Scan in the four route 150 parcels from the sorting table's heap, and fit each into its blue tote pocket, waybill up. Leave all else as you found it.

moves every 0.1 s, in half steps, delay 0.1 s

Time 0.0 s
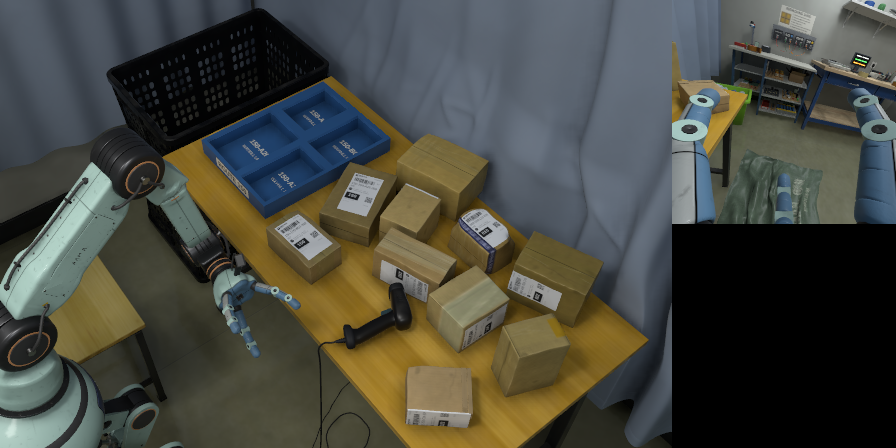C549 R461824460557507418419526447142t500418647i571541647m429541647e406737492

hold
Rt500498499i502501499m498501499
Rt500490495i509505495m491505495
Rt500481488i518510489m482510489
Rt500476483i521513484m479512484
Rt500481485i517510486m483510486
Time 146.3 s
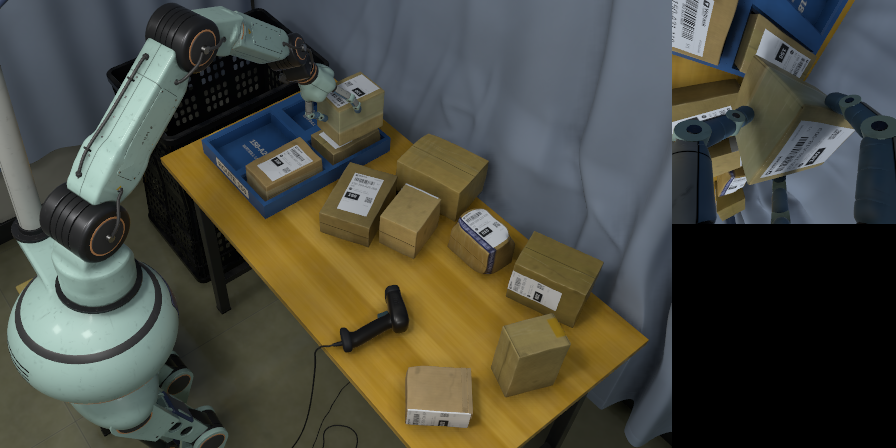C549 R498805614543585531570447548094t500455647i556524647m444524647e430702537

R448528595
R448528595502498499500m527496499
R448528595503496498500i473497499
R450528594
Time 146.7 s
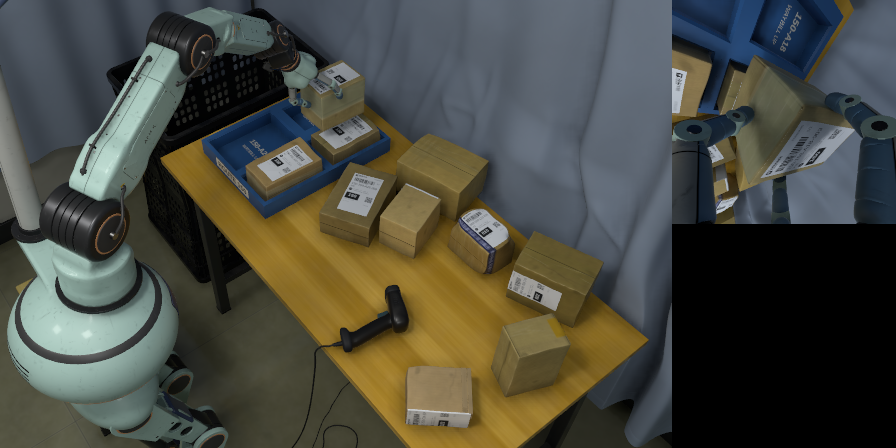C549 R487812635543585531569447550094t500455647i556524647m445524647e426715549

R454532586502498499500
R461538572502498499500
R474538551
R482534534
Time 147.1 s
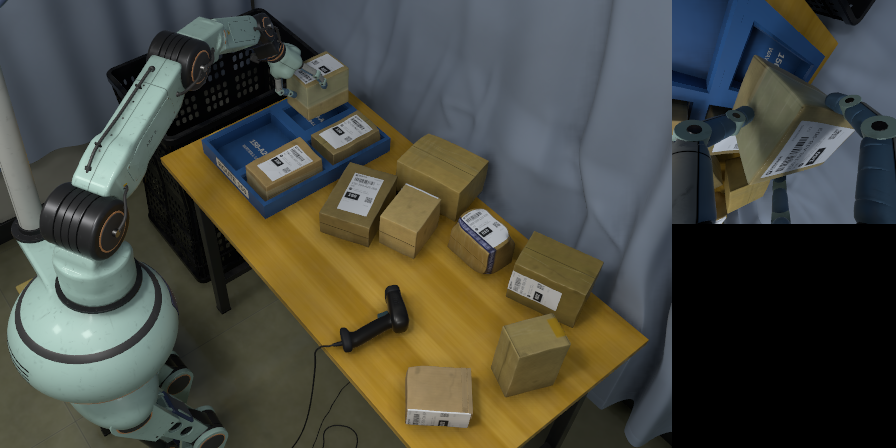C549 R478820654543584532568446551094t500455647i556524647m445524647e421733559

R492528517502498499500
R499520506
R500508500
hold
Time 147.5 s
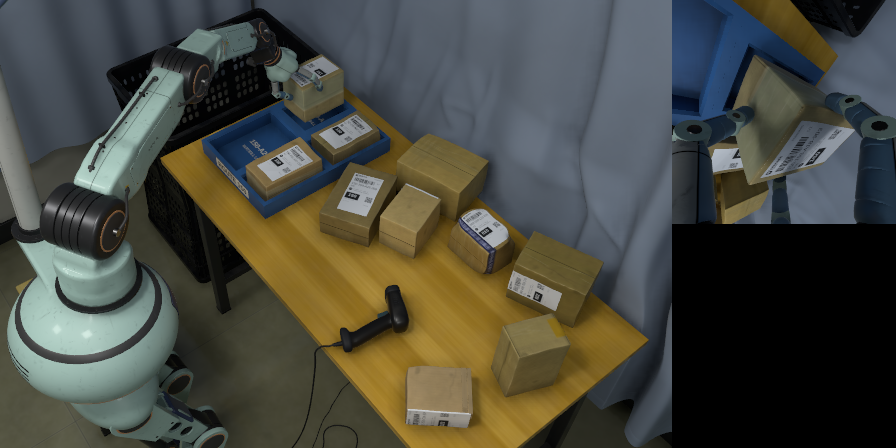C549 R475827658543584533567446551094t500455647i556524647m444524647e419742562

R500496500502500499500
hold
hold
R503502501i472497499
R503504501
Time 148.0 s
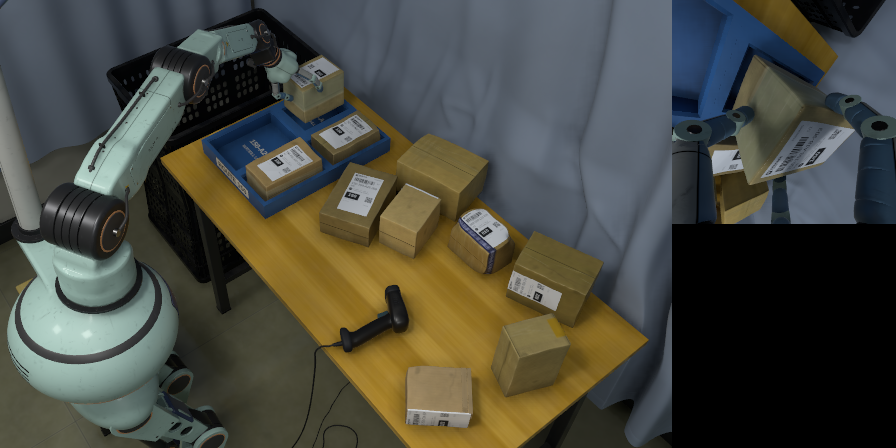C549 R475827658543584533567446551094t500455647i556524647m444524647e419742562

R504506502
R504506502503500501500m528497499
R503508501
R502508499
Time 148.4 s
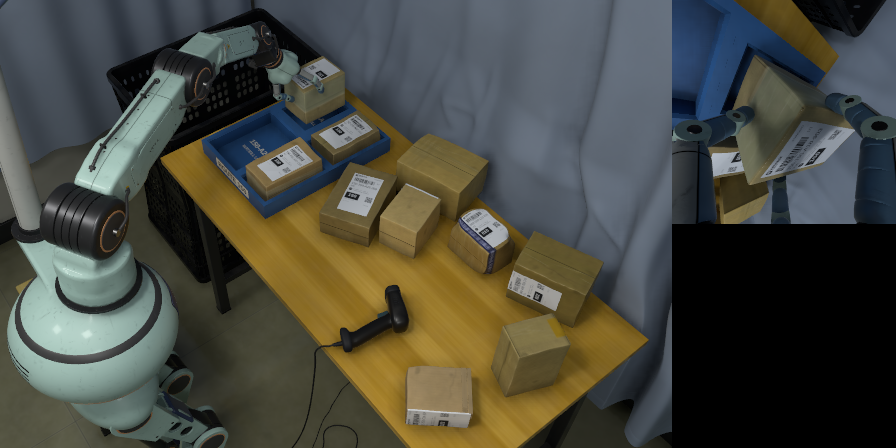C549 R476829659543584533567446551094t500456647i556524647m444524647e420744562

R500510500
R500510500
R500508500
R500506500
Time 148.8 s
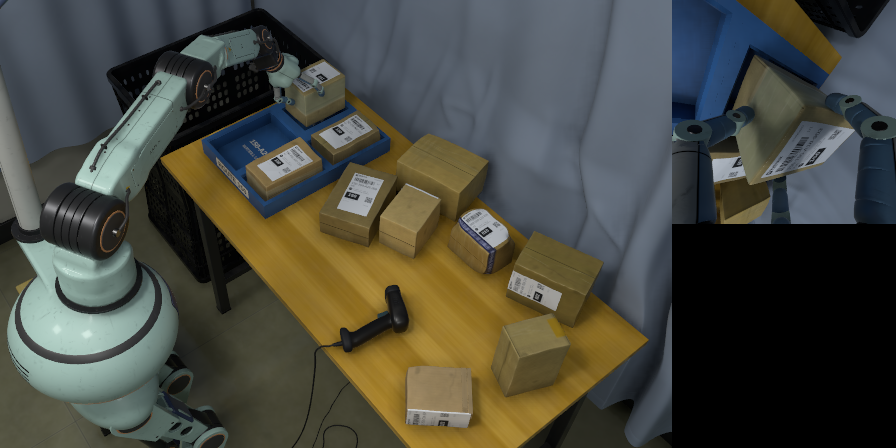C549 R476831659542584534567446550094t500456647i556524647m444524647e420746562

R500508500
R500510500
R500510500
R500508500
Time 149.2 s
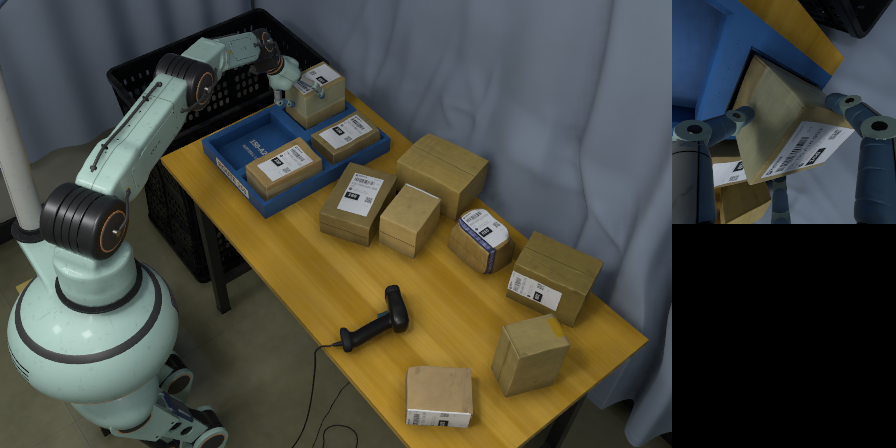C549 R476833659542584534567446550094t500456647i556524647m444524647e420748563

R500508500
R500508500
R500510500
R500510500
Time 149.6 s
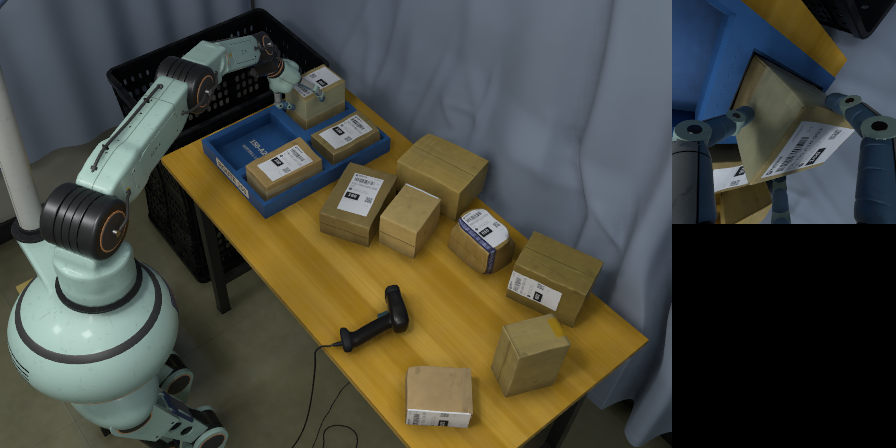C549 R476836659542584534567446550094t500456647i556524647m444524647e420749563

R500508500i472497499
R500508500
R500508500
R500508500
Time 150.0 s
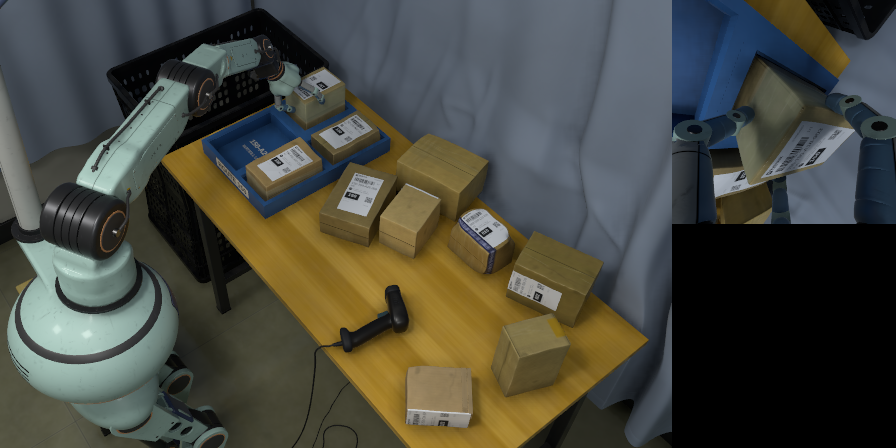C549 R476838659542584534567446550094t500456647i556525647m444524647e420752563

R500508500
R500510500
R500510500
R500508500
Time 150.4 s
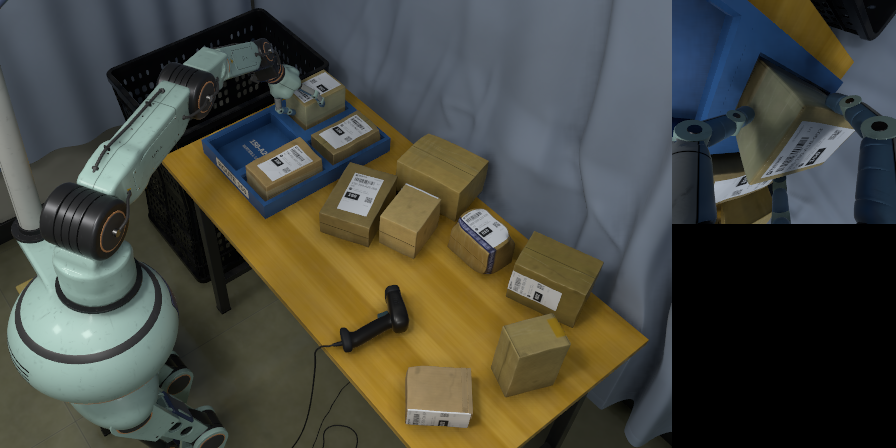C549 R476840659542584534567446550094t500456647i556525647m444524647e420754563

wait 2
Rm528495499
hold
R500502500500500500500t500501500i481493500m521496500
Ri493499501m507499501
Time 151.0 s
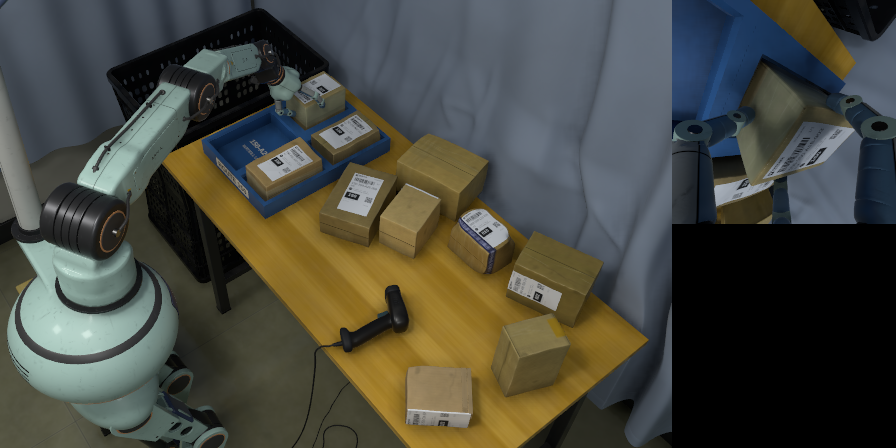C549 R476841659543584534567446551094t500456647i556525647m445526647e420755563

R500500500t500499500i501501500m499500500
Rt500496500i502502500m497501500
Rt500494500i503503500m496502500
Rt500477500i509510500m490509500
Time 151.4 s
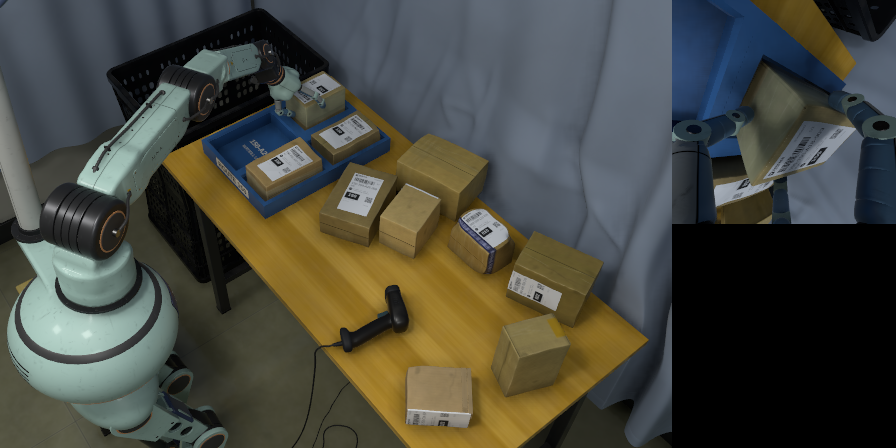C549 R476842659542584534567446551100t500454647i559526647m442527647e420755563

Rt500481500i510511499m492510499
Ri504508499m498506499
Ri496502499m504501499
Ri492498500m507498500
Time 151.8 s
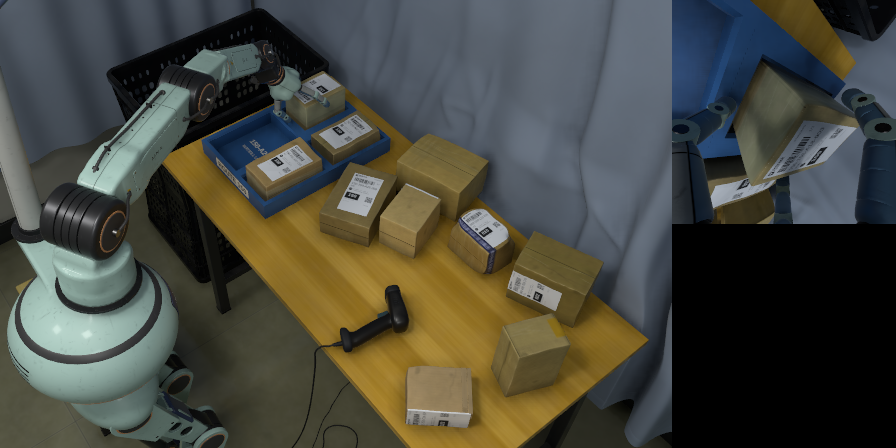C549 R476842659543584534567446550127t500435647i567536647m436535647e420755563

R500498500i492497500m506498500
hold
R500498500i497499500
R500498500i497499500
R500496500t500496500i501501500m497502500
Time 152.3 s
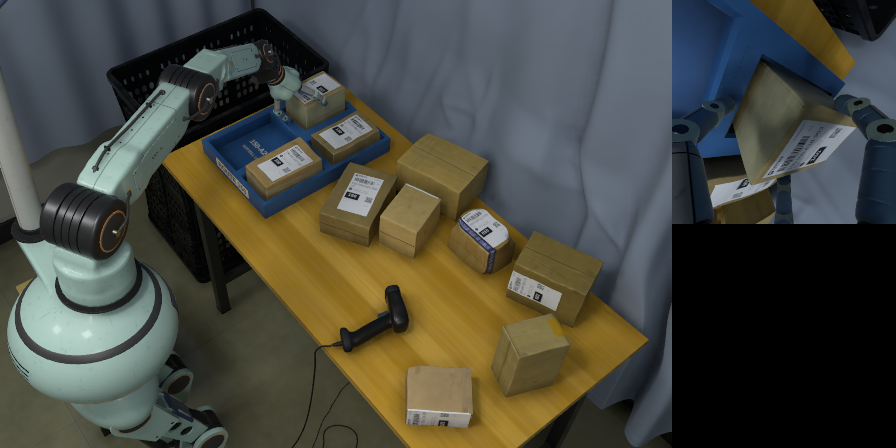C549 R476841659543584534567446551117t500434647i559533647m442533647e420755563

Ri501502500m496502500
Ri502503500
Ri501502500m499501500
Ri501500500
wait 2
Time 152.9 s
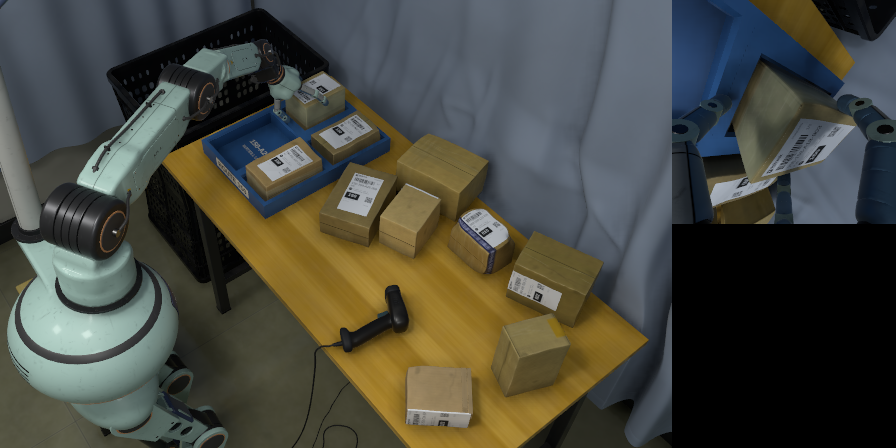C549 R476841659543584534567446550124t500430647i561535647m439535647e420754563

hold
R500486500
R502470499
R505454489497498499500
R509444474496496501500t500493500i505503500m495503500
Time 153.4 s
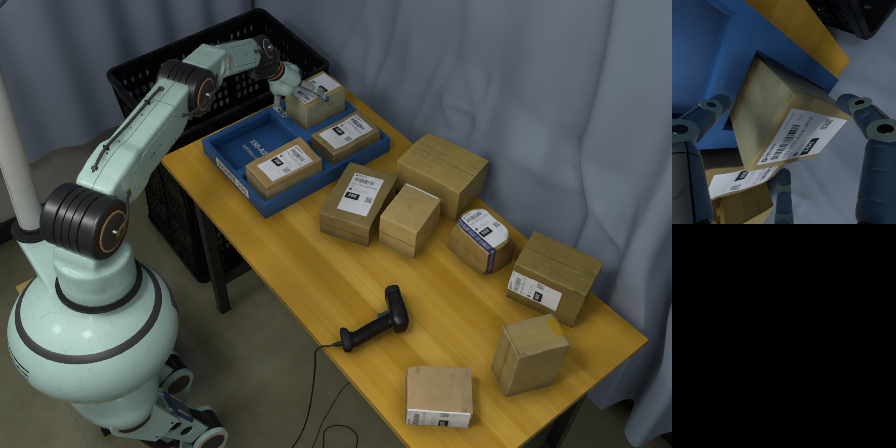C549 R476837658543584534567446551124t500430647i561535647m439535647e420751563

R518442452494494502500t500485498i515509496m485509496
R529452428491490501500t500478494i519511493m481511493
R537470405488486501500t500484494
R545486388487484502500t500490495
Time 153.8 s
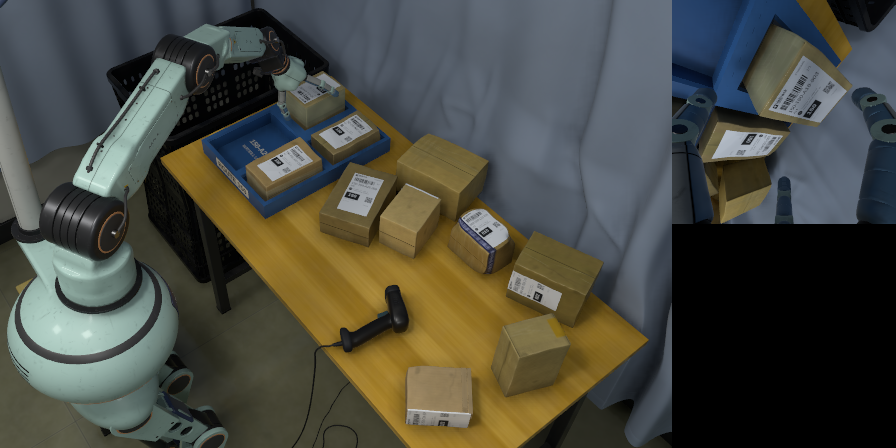C549 R481825646540586532564449558142t500412643i576543643m424544643e423732558

R546492382485484503500i503502498
R545494381485484503500t500499499
R545494381485484503500
R548494381485484503500
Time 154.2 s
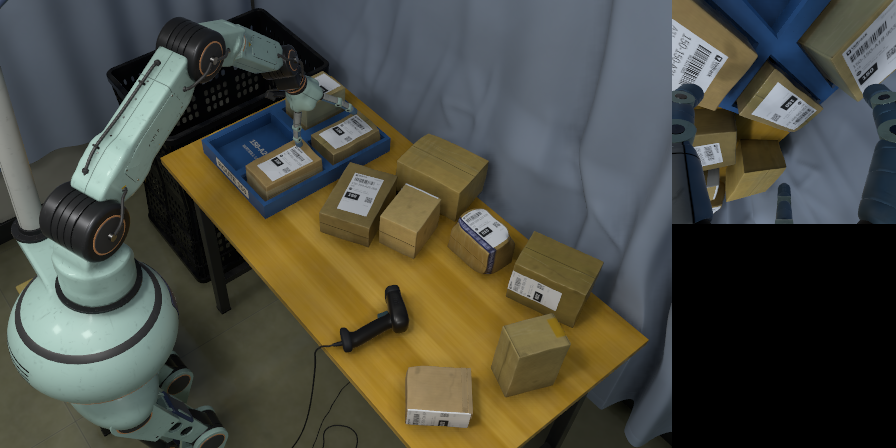C549 R490824620535589528556456570142t500406640i581546640m420547640e431715546

R548492381485484503500
R546492382485484503500
R546494382485482503500
R546494385488482503500
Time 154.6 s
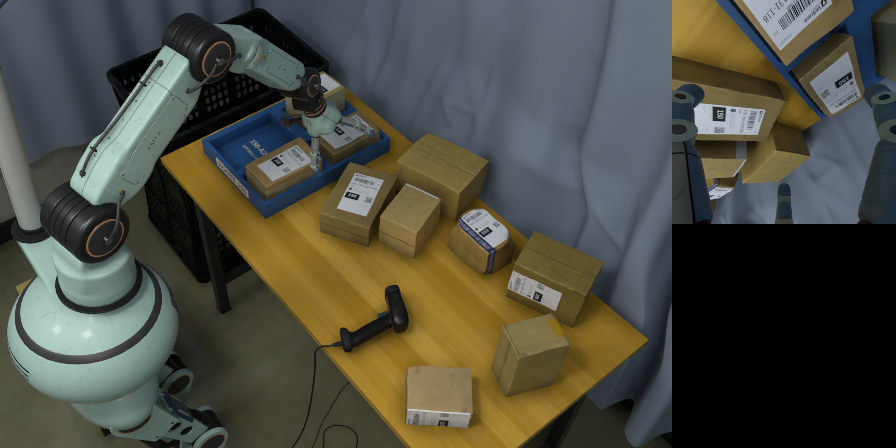C549 R500822593530592523547464581142t500407640i581546640m420547640e437705534

R542494397488484503500
R535494412489486502500
R522498439492490503500
R515498461494494502500
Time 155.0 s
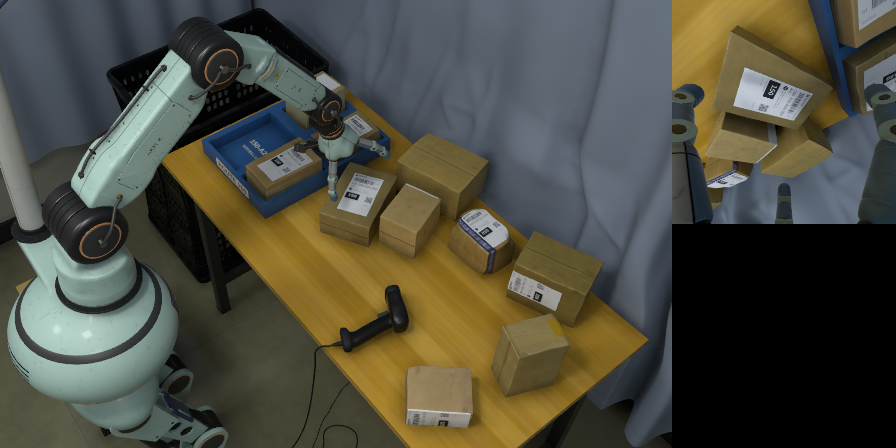C549 R508821572526595520538471588142t500407640i581546640m419547640e443700523

R508500483
hold
R500500500500500500500
hold
hold
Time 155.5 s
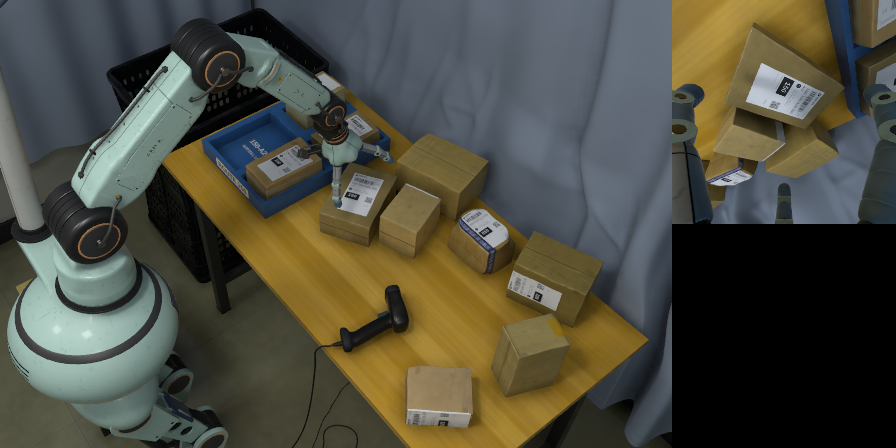C549 R509821569525595519537473589142t500407640i581546640m420547640e444700521

R501510502498500504500
R502522503496500508500
R506542506490500514500
R510556508485500520500
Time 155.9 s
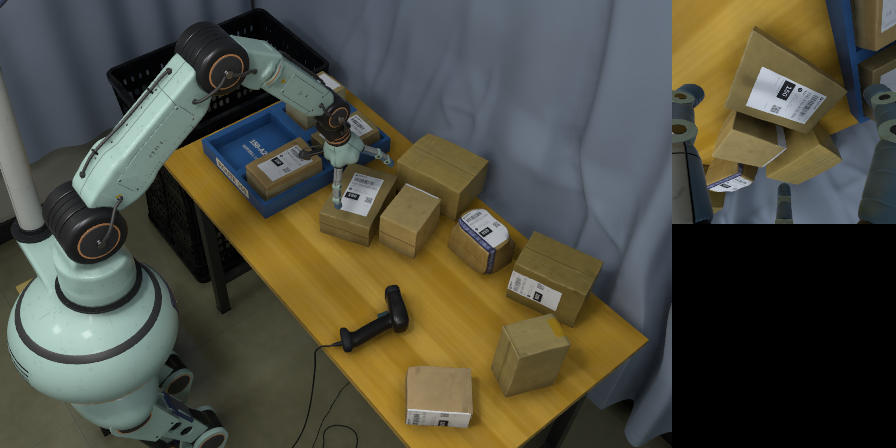C549 R509824569521596516538477590142t500407640i581546640m419547640e445702522

R510570508481500522500
R510574508483502521500
R507568507486502519500
R505560504490500514500
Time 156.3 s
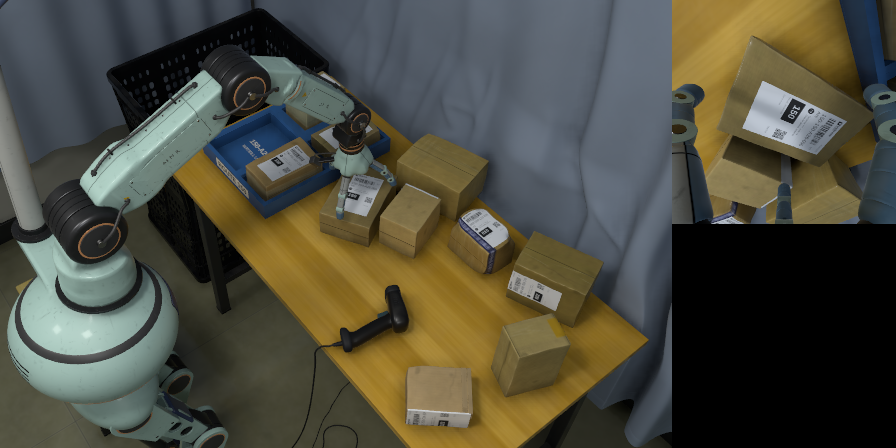C549 R511839570505600503541495591142t500407640i581546640m419547640e453719528

R504548502
R501538502498500501500
R500526500
R499516498
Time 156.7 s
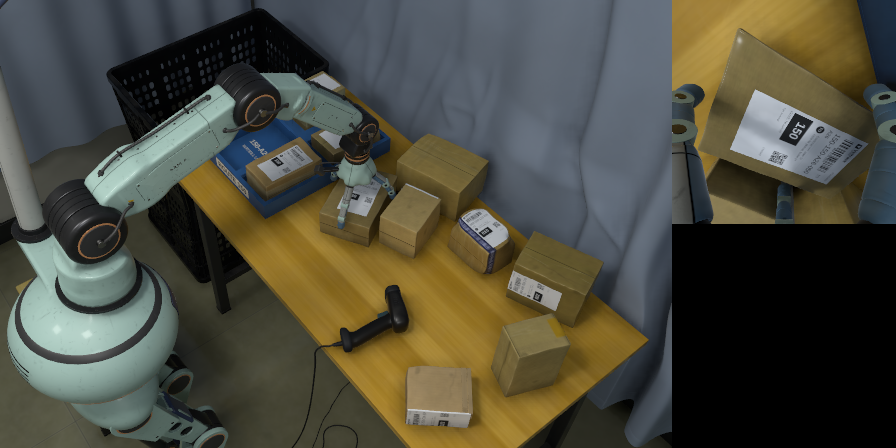C549 R511849571500600500541500591142t500407640i581546640m419547640e457731531

R500506500
hold
Rt500507505i495497504m506496505
Rt500513507i490494507m512493507
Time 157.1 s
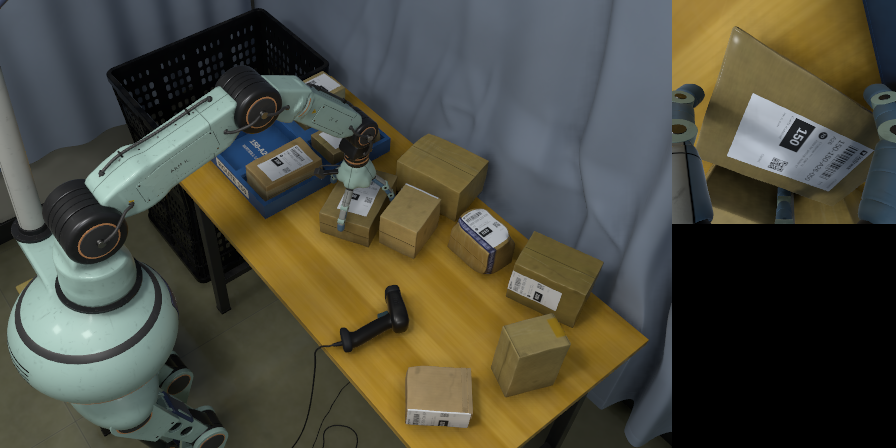C549 R511850571500600500541500591142t500407640i581546640m420547640e457733531

Rt500513506i490494507m512493506
Rt500510503i499500500m502499501
Rt500501500i493497503m508496504
Rt500504502i485492506m516491507
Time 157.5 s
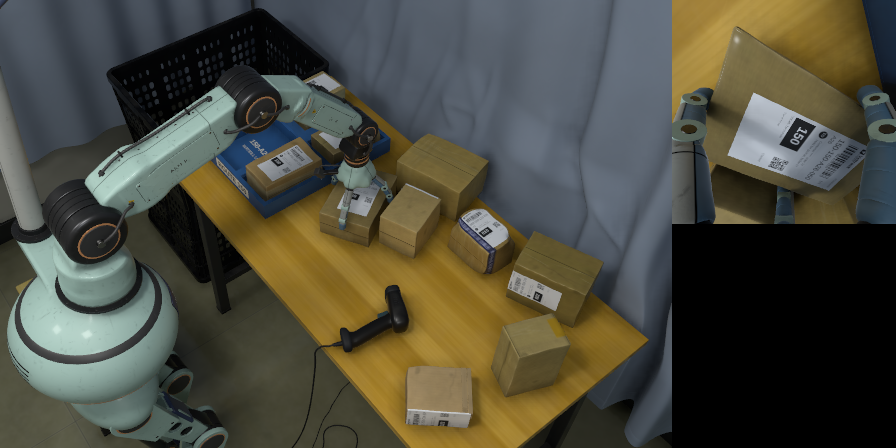C549 R511850571500600500541500591142t500417645i577545643m423544643e457732531

Rt500509503i478487508m524487508
Ri479489507m522489507
Ri480491507m520491507
Rt500511503i481492506
Ri481493506
hold
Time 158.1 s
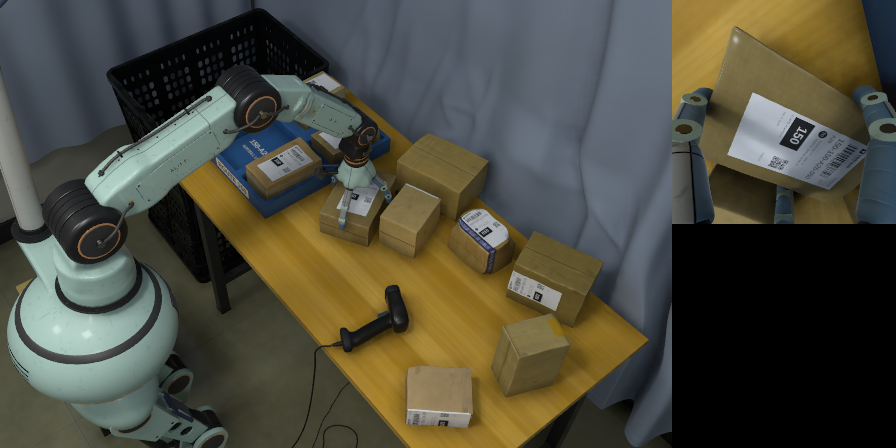C549 R511850571500600500541500591142t500416645i575541644m426542645e457732531

hold
R500498500
R502492499
R503476501
R501456502
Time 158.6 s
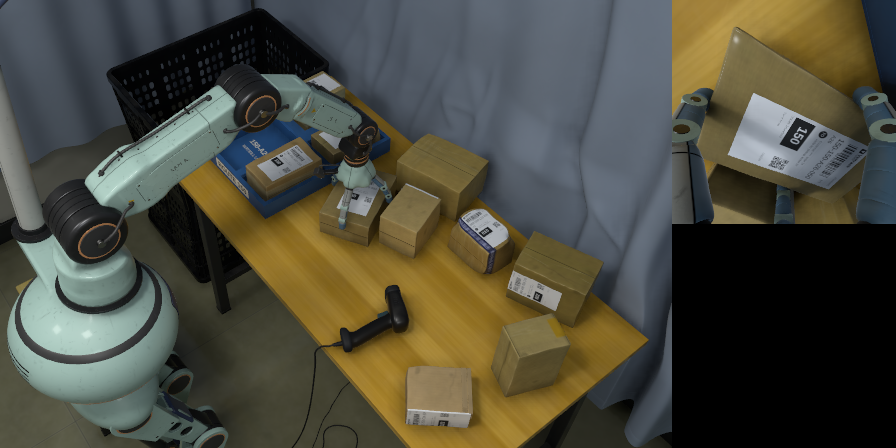C549 R511849570500600500541500591142t500417645i574542644m426542645e457732531

R498432501
R500414500
R498400501
R492398506500502500500
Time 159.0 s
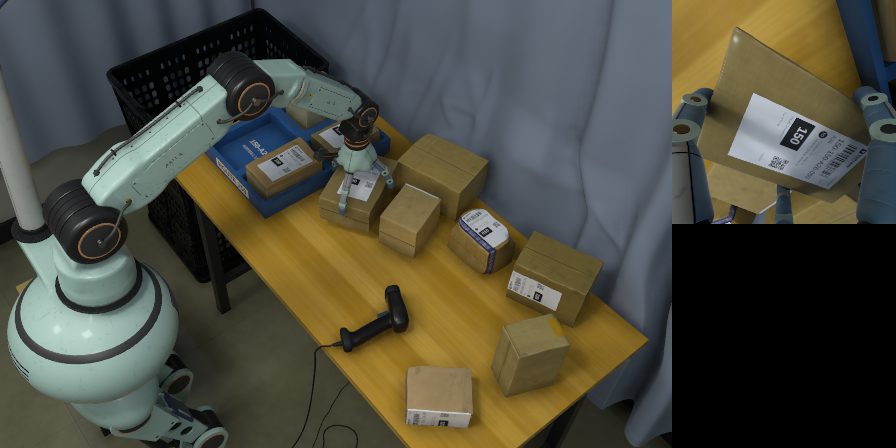C549 R511834571500600500541500591142t500417645i574542644m426542645e454723529

R478410517500504500500
R464424529500508500500
R445444544500510500500
R431458556501512502500
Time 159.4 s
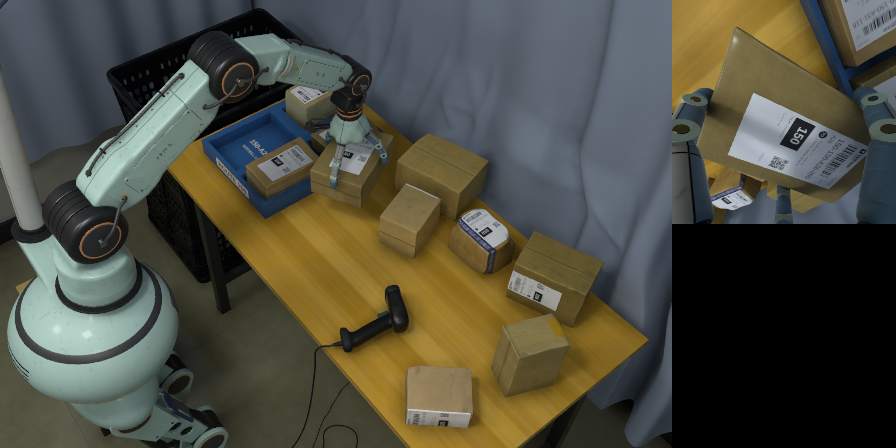C549 R506816576501600500545500589142t500417645i574542644m426542645e448711528

R421468562501516502500
R421472565500516500500
R418474565500516500500
R419476566500516500500
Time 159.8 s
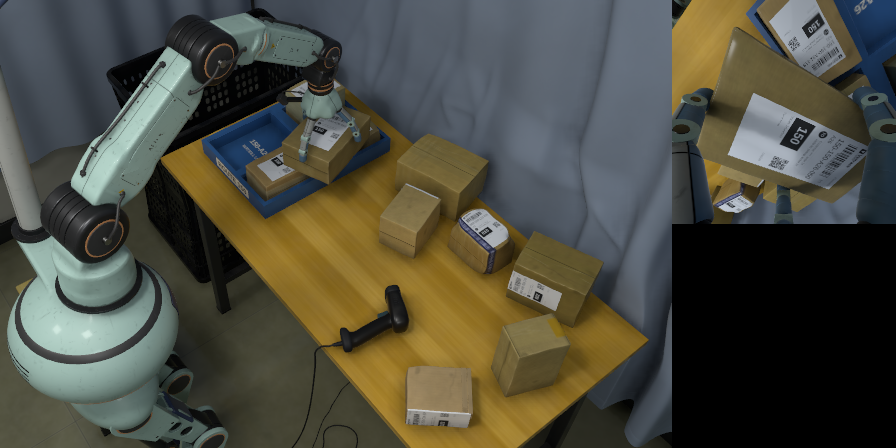C549 R489810590500600499555500584142t500417645i574542644m426542645e439705533

R418488565501516502500t500511504m519492506
R420502563501516502500
R421518562502514499500
R421528562502514499500
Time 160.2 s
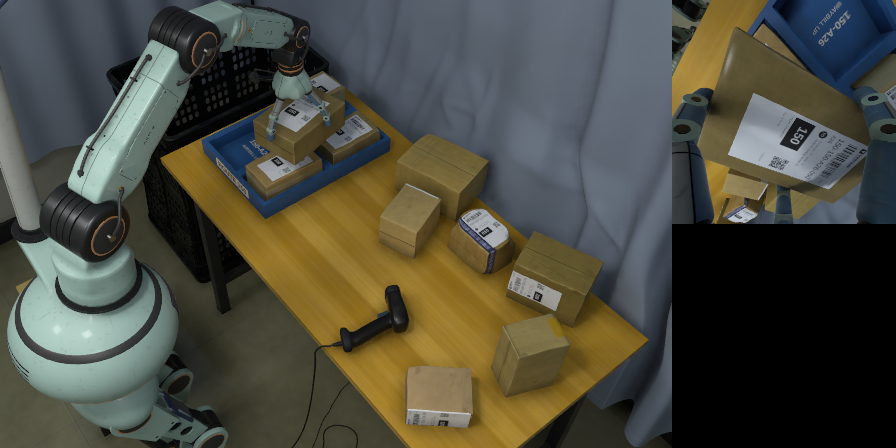C549 R471809604500600499565501576142t500416645i574542644m426542645e430705539

R423536561501514502500
R423540561501514502500
R423542561502516499500
R425542560502514499500
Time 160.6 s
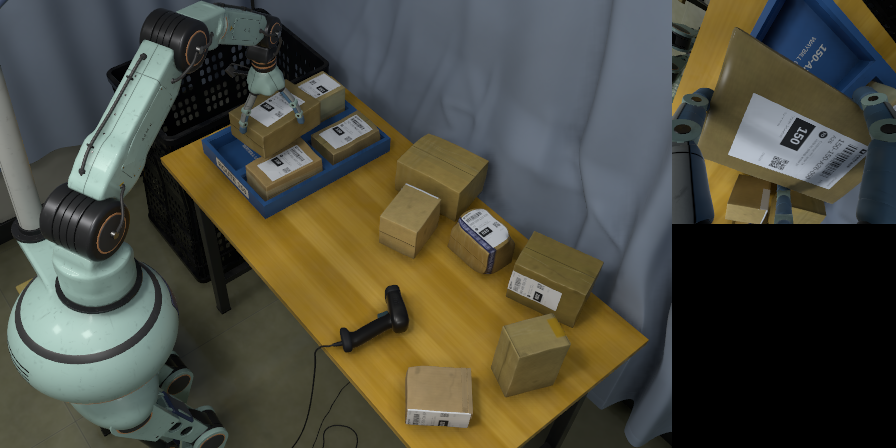C549 R455817618500600499573501568142t500417645i574542644m426542645e423711548

R432544553503512501500
R445546544503510501500
R461544531500508500500
R475540519500506500500
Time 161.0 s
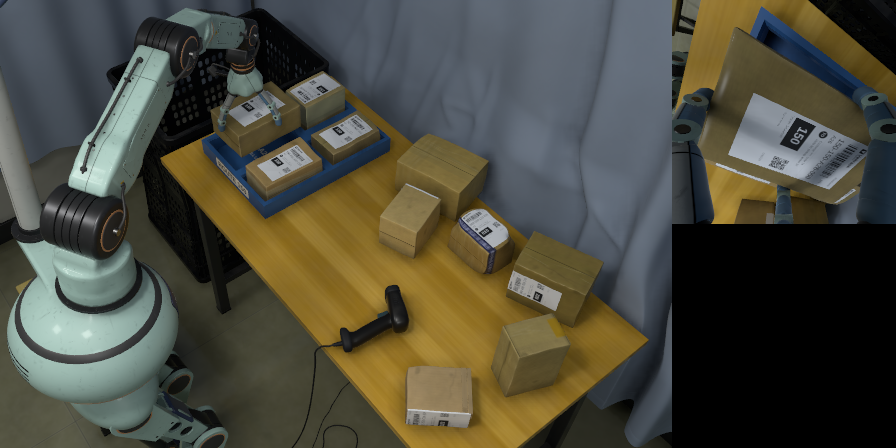C549 R441828629500600499579500561142t500417645i574542644m426542645e417721557

R488528511
R497516502
R500508500
hold
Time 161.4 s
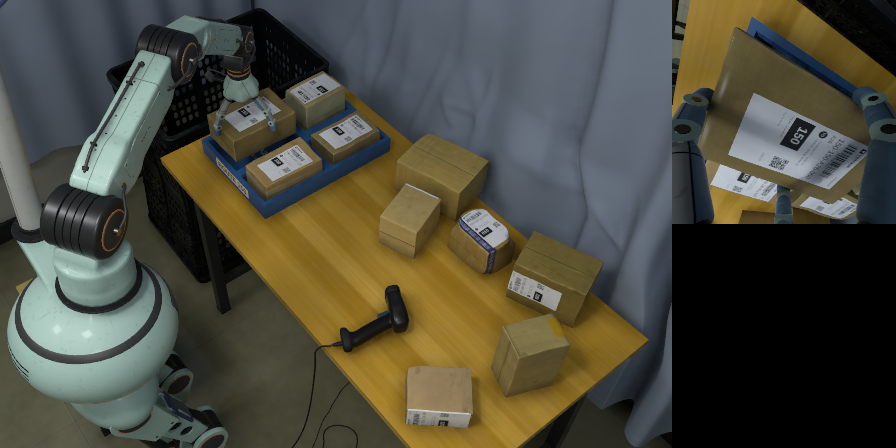C549 R439834631500600499580501560142t500417645i574542644m426542645e415727560

hold
R502496499502500499500t501512504i482492506m518493506
hold
hold
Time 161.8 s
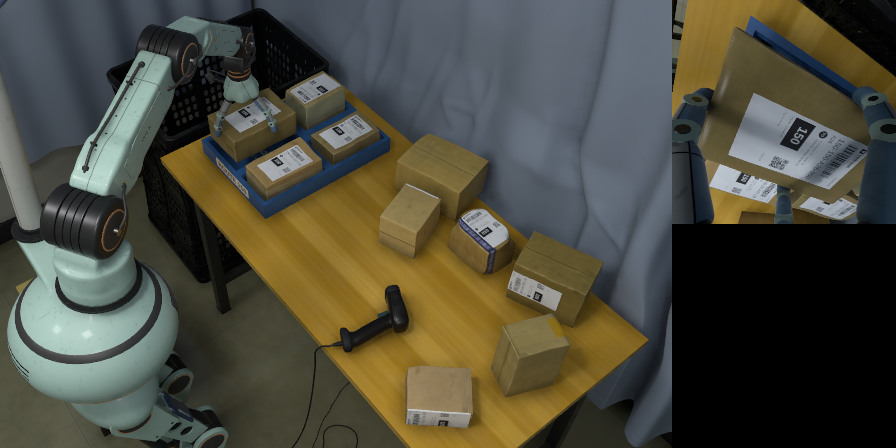C549 R439834631500600500580500560142t500417645i574542644m426542645e415727560

hold
R497500499
R496504498
R496504498
R496504498
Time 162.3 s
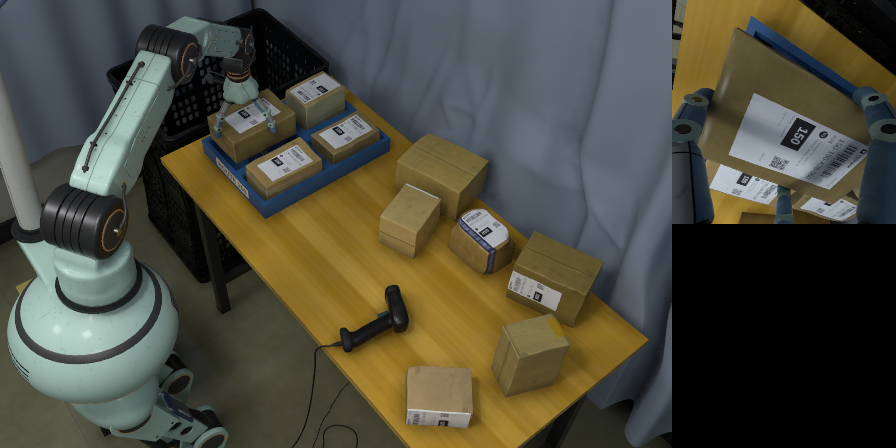C549 R439835630500600500580500560142t500417645i575542644m426543645e415727560

R497506499
R500508500
R500508500
R500508500
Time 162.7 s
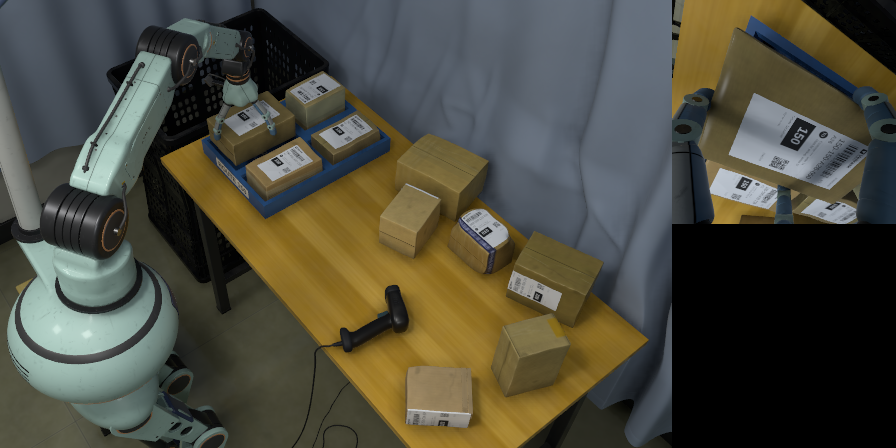C549 R438837630500600500580500560142t500417645i575542644m426543645e415728560

R500508500
R500508500
R500508500
R500508500
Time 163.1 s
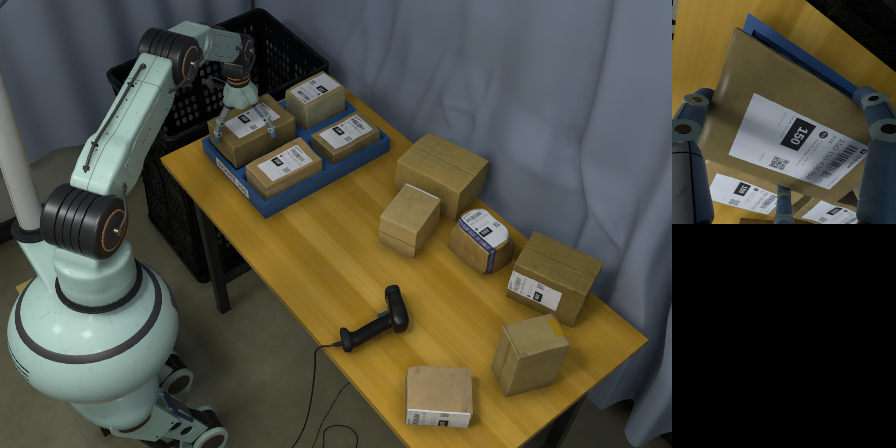C549 R438839630500600500580500560142t500417645i575542644m426543645e415730561

R500508500
R500508500
R500508500
R500508500
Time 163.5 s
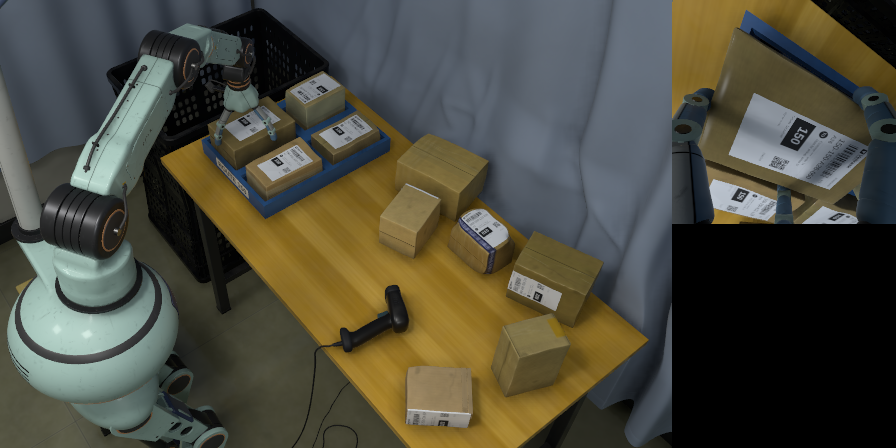C549 R438842630500600500580500560142t500417645i575542644m426543645e416732561

R500508500
R500508500
R500508500
R500508500
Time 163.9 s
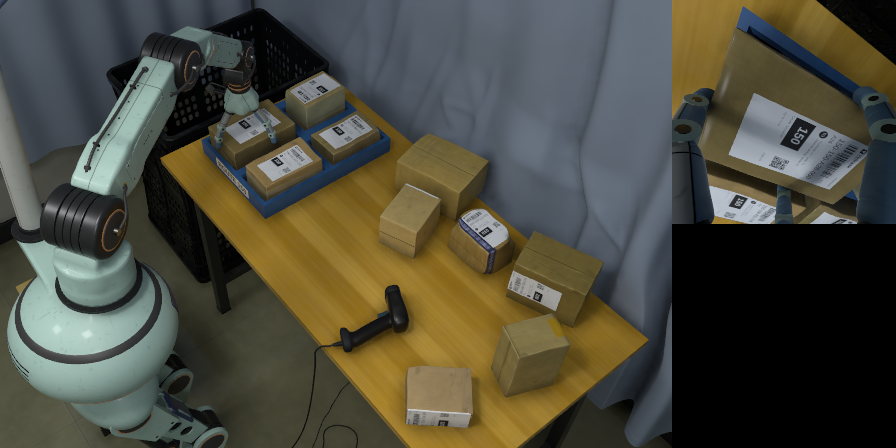C549 R438844631500600500580500560142t500417645i575542644m426543645e416733561

R500508500
R499508498
R499508498
R500508500
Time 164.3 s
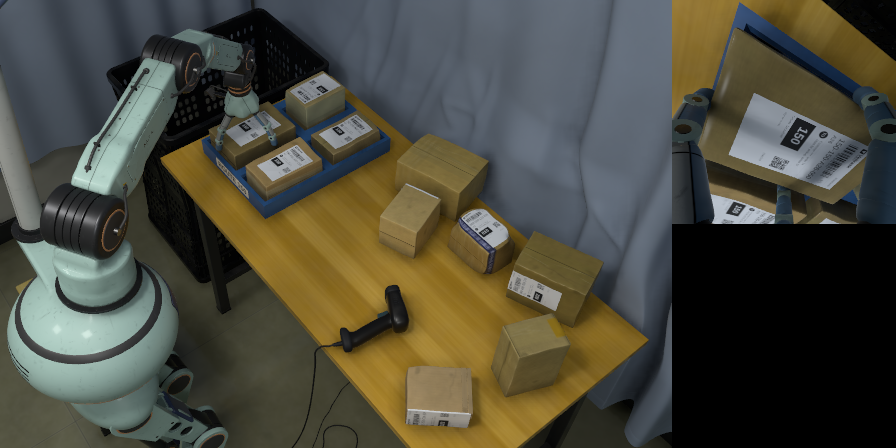C549 R438846630500600500580500560142t500417645i575542644m426543645e416735562

R500508500t501512504i481493507m517493506
R500506500
R500504500t501512504
R500502500t501509503i486494506m513494505
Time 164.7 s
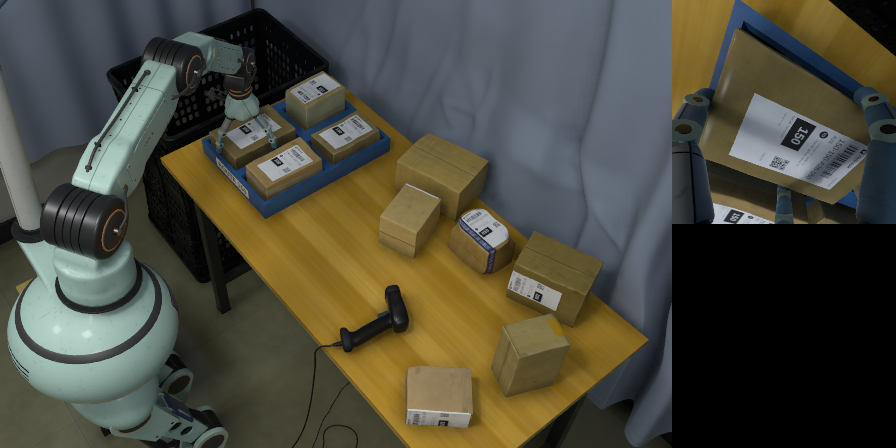C549 R438849630500600500580500560142t500417645i575543644m426543644e416737562

Rt500503501i495498502m504498502
Rt500499500i501500500m499500500
Rt500496499i502501498m498501499
Rt500495498i504502497m497502498
Rt500490494i506504494m495503495
Rt500493495i507504494m494503495
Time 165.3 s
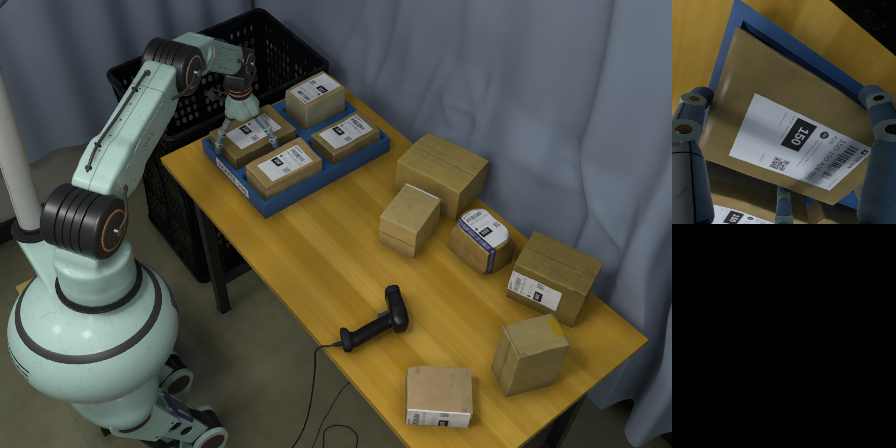C549 R438849630500600500580500560142t500413644i579545641m422545642e416737562

Rt500496498i503502498m497501498
Ri498499502m501500500
Rt500501501m502499502
hold
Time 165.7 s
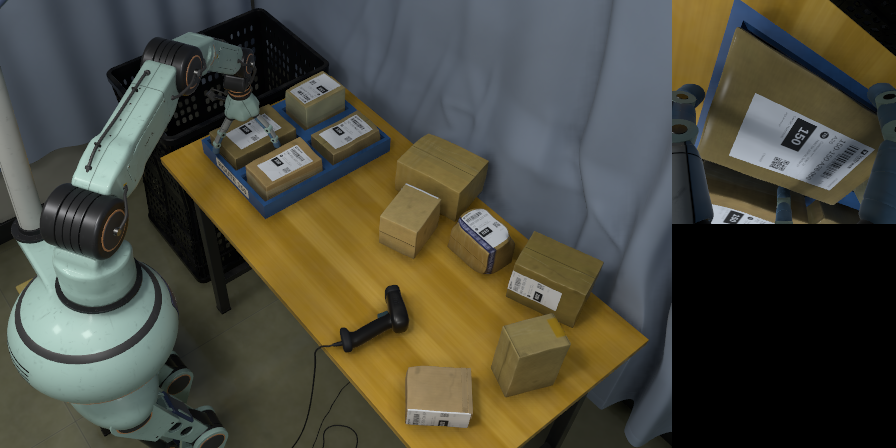C549 R438849630500600500580500560142t500407640i582547639m419547640e416737562

hold
R501488497
R499470496502500499500
R498442489508500497500
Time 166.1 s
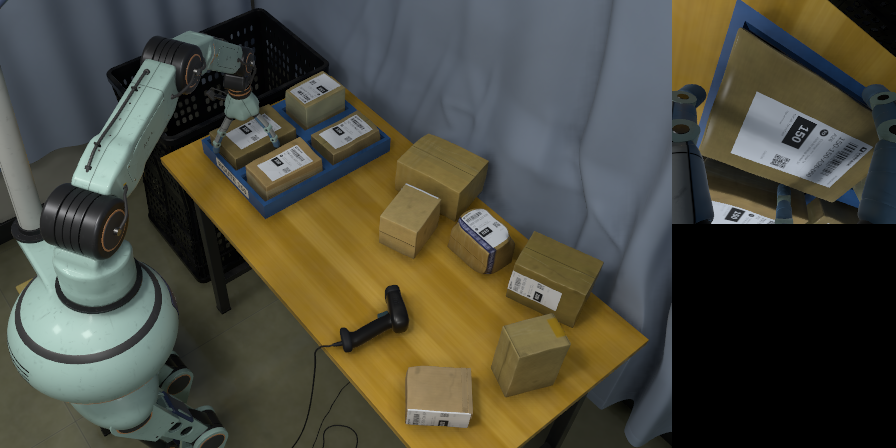C549 R438847630500600500580500560142t500408641i580546640m420546641e416736562

R494418480514500496500
R489396469520500494500
R488382460524500493500
R487376456529500493500
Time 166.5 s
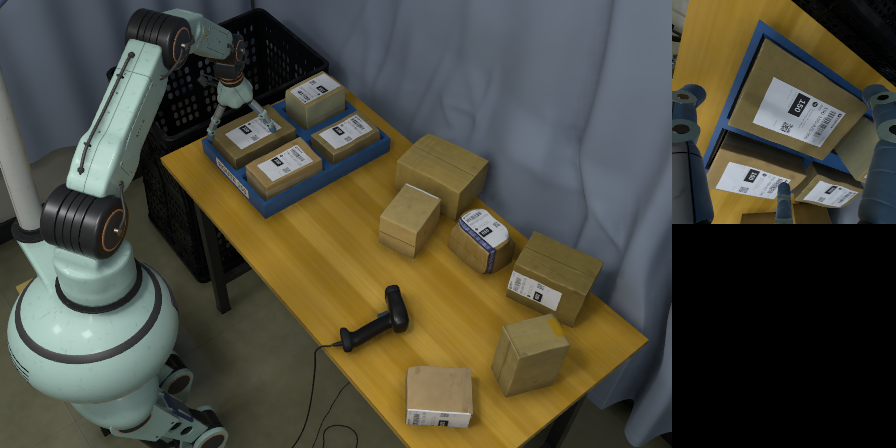C549 R436828626505599513580489559142t500408641i580546640m420546641e414715555

R486378454530500492500
R487392456526500492500
R489408462522500493500
R492434474516500494500
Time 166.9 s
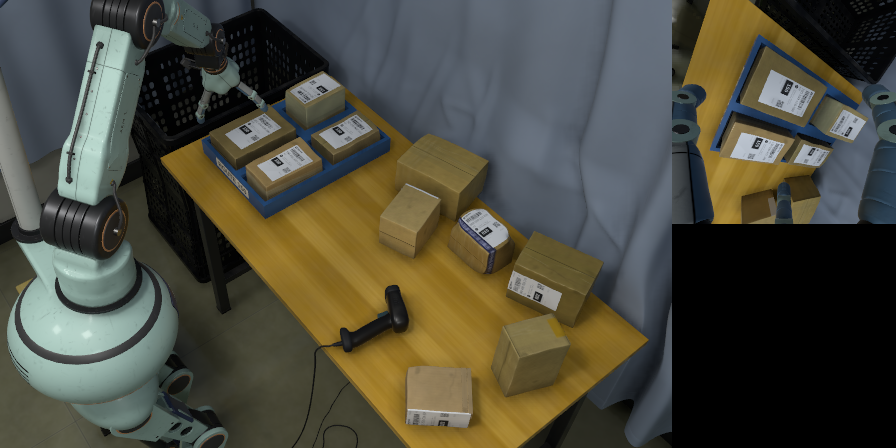C549 R434802617511593534579471555142t500408641i580546640m420546641e409688535

R494460484508500497500
R498484494503500501500
hold
R501500502500500500500
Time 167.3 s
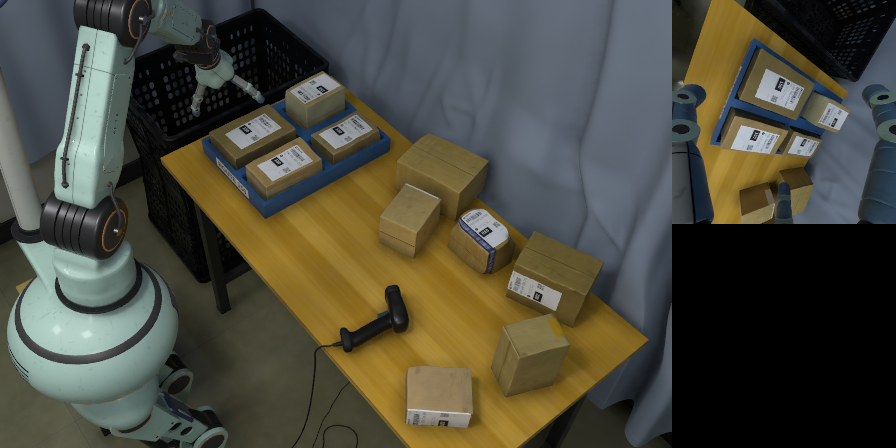C549 R433794614513591540578466553142t500408641i580546640m420546641e406681526

hold
hold
hold
hold
